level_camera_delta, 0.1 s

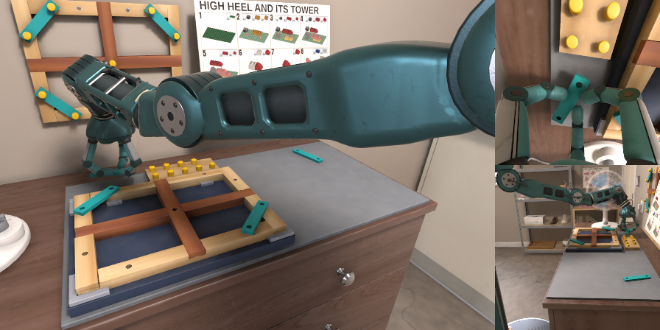R -287 344 633, 0 100 0, 9 0 -100, 22, tips 0 -26 137, 13 8 135, -15 9 135. Base. Camera 386, 1 44 90, 100 -3 0

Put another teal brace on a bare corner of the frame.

R500483500500500500485t500506497i498497499m500499500 B500500500
